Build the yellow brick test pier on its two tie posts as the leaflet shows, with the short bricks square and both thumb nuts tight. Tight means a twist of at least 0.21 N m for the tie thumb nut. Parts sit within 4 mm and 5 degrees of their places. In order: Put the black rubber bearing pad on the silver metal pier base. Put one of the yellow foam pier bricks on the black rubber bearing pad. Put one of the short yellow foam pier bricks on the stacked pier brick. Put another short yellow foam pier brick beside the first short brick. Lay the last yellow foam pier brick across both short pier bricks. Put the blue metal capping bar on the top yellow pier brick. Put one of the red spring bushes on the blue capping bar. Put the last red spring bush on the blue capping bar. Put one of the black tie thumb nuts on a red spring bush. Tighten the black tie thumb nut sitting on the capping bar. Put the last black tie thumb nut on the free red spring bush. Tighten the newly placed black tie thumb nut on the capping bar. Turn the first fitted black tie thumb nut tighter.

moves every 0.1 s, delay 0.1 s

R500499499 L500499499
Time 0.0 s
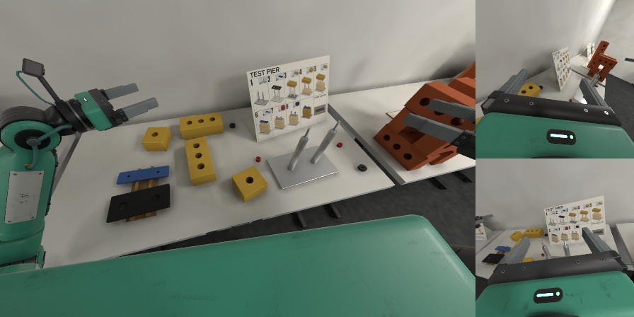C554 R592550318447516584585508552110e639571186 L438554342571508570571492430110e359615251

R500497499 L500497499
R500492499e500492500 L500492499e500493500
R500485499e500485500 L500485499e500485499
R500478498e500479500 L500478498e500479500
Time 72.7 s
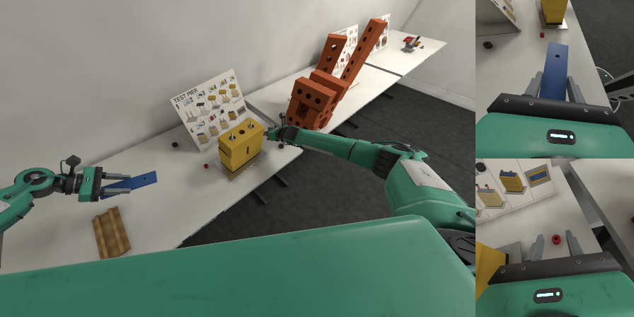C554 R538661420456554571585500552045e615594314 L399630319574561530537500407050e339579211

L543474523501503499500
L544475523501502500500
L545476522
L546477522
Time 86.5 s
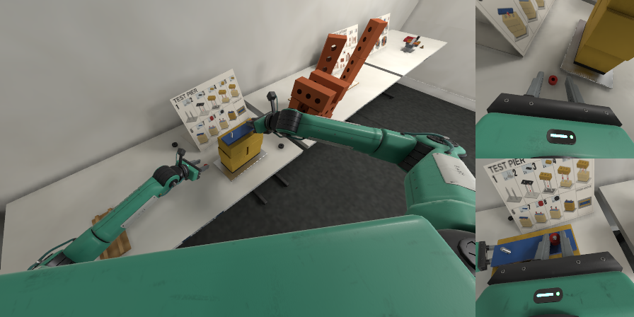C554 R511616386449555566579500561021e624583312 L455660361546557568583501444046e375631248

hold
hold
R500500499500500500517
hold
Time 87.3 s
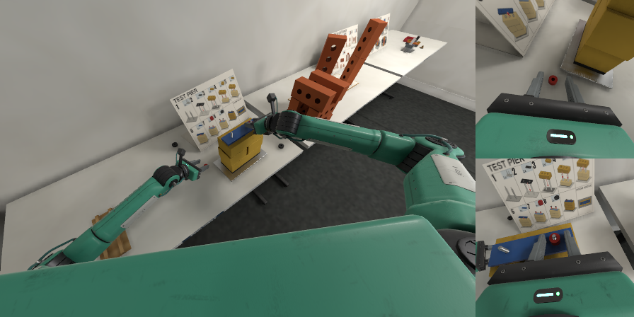C554 R511617386449555566579500561038e624584311 L455660361546557568583501444046e375631248

R516472486496498496500
R528478479491496493500
R536487479488495490503
R539496486487495488500
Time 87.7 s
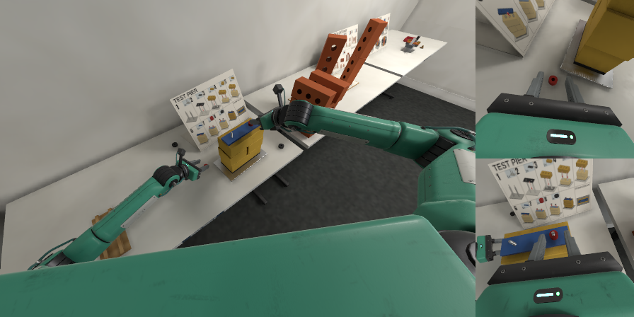C554 R518609381450562561577500564038e630573309 L455660361546557568583501444046e375631248

R539507498486496488505
R537519512487498488500
R534527519487497488500
R531531520488495488500
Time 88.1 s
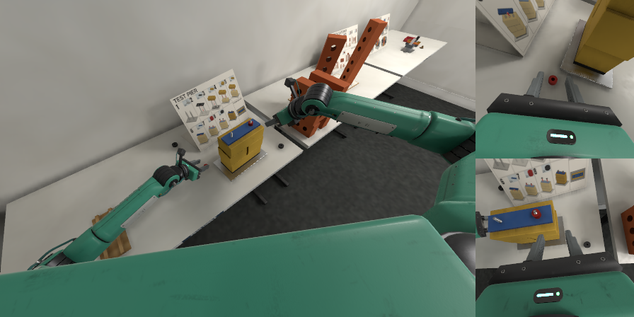C554 R534611380459579545574500568043e635566305 L455660361546557568583501444046e375631248

R527530515489493489503e490498512
R523527508491490489500e490500511
R519525504492487490500e489503511
R516525501493486490500
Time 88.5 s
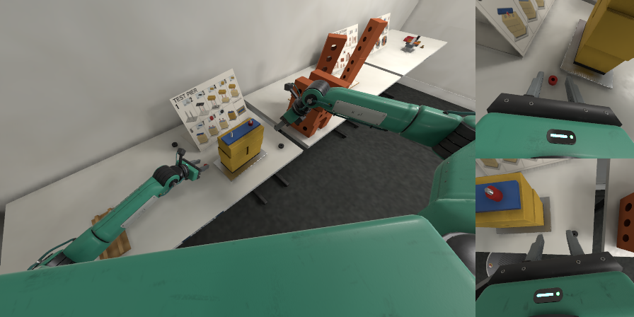C554 R546624387469591526566500575046e631565309 L455660361546557568583501444046e375631248

R515528502494487490503
R514532504494487489500
R513537508494487489500
R512541511495488489500
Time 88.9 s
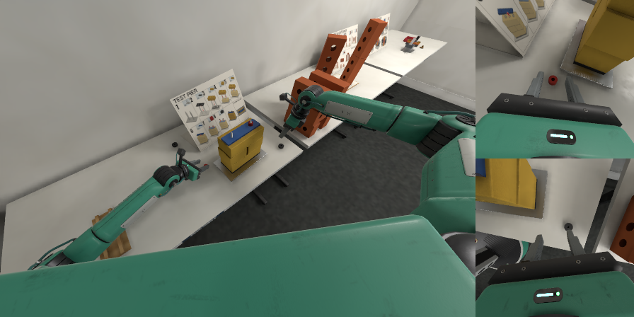C554 R553637388479597511549500587049e626568314 L455660361546557568583501444046e375631248

R511543512496489489500
R509541513497490489500
R507534511498492491503
R505523508499495493500
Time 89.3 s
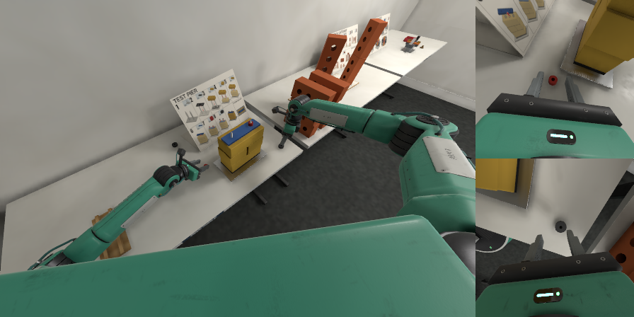C554 R558656393494600501533501594049e615574321 L455660361546557568583501444046e375631247

R504513504499497496500
R501504501
hold
hold
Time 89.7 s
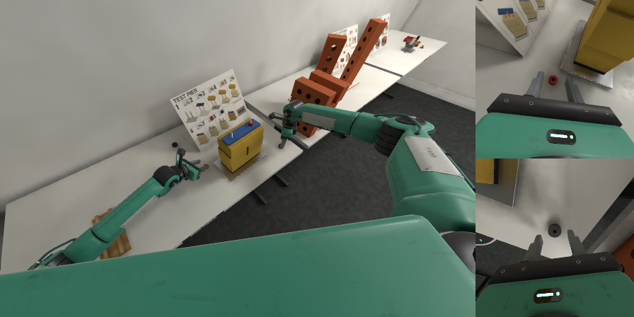C554 R559663396500600499528501596052e610577324 L455660361546557568583501444046e375631247

R500499499
hold
hold
L502509503
L505519507
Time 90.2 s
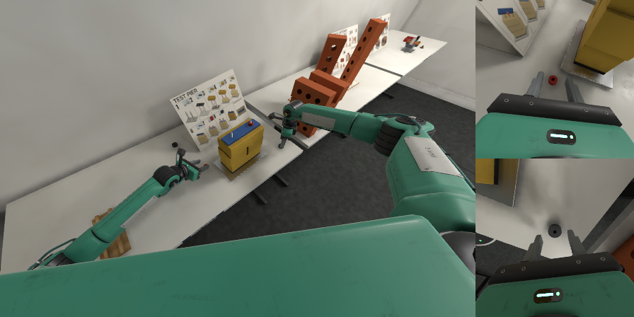C554 R559663396500600499528501596052e610577324 L455661361546557568583501444046e375631247

L505519507
L503513505501499500500
L501506502
L500502500
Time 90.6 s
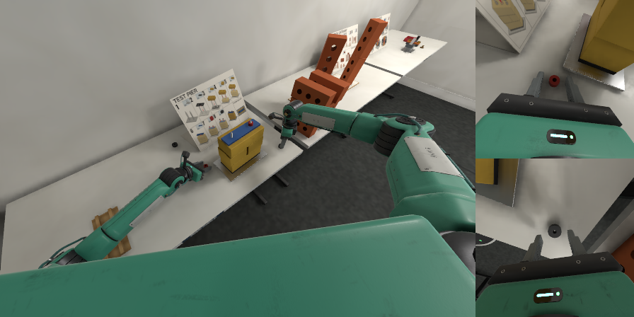C554 R559663396500600499528501596052e610577324 L457668364546556569583501444046e379633249

L500500499
hold
L500500499500500500472
hold
hold
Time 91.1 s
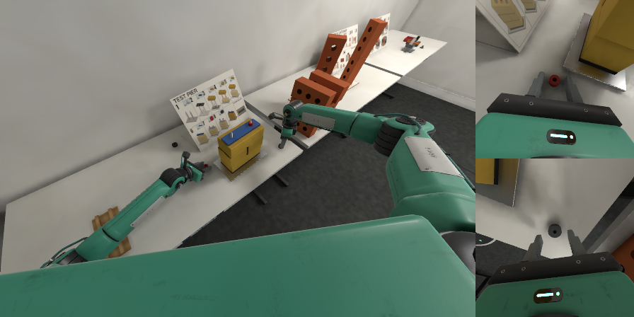C554 R559663396500600499528501596052e610577324 L457668364546556569583501444032e379634249

hold
L500497500
L500484500500500500497e494495507
L501468500500501500500e491491510
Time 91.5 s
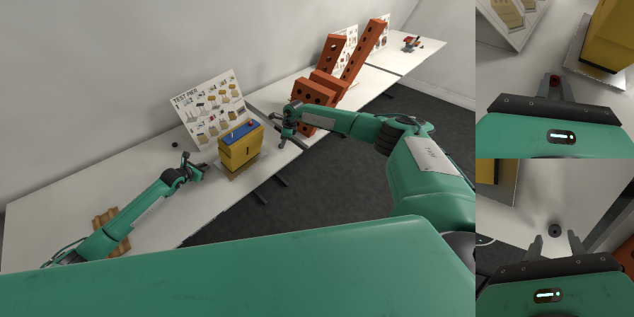C554 R559663396500600499528501596052e610577324 L457668364546556569583501444020e379634249

L504456499500503500500e489487514
L508450499500505500500
L509448499500506500500
L509449499500507500500
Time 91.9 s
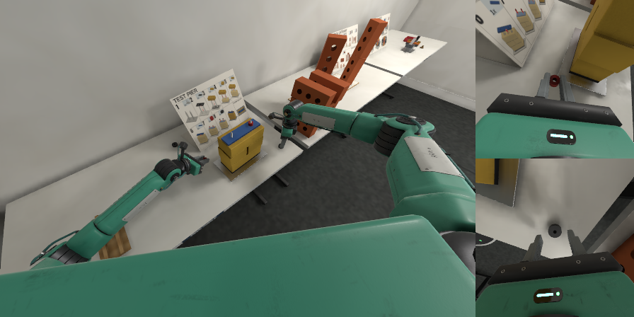C554 R559663396500600499528501596052e610577324 L459651364548556567581501441020e375629254

L510448499500507500500
L511449499500507500500
L513449499500508500500
L515450499500509500500
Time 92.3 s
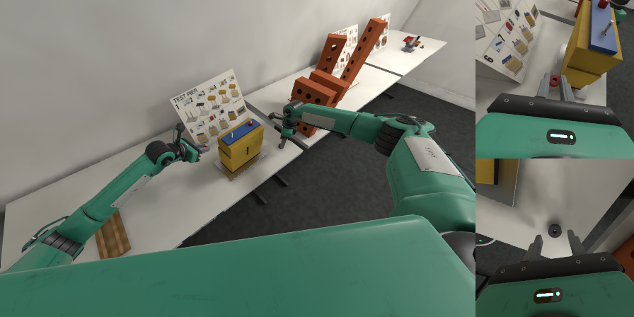C554 R559663396500600499528501596052e610577324 L463630364554557562575501434020e372622263

L521455500500511500500
L528463500500513499500
L536472504500513499500
L541480508500512500500
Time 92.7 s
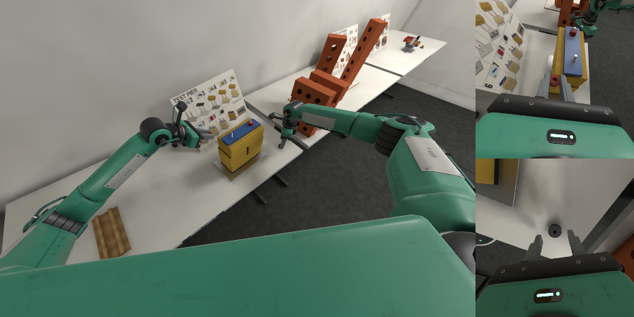C554 R559663396500600499528501596052e610577324 L472611364564557553563501422020e373614276

L541492507500510500500
L536500504500509500500
L524506501500506500500
L513507499500504500500
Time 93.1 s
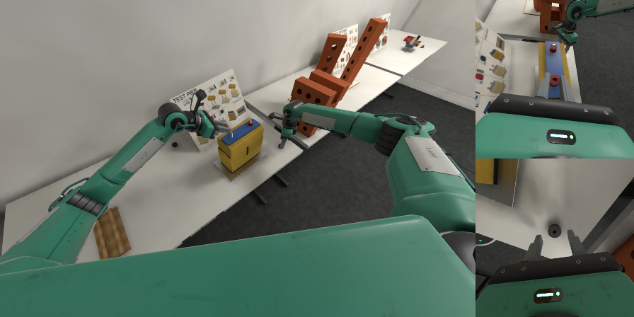C554 R559663396500600499528501596052e610577323 L489607367571557541550501413020e384612289

L505506498
hold
hold
hold
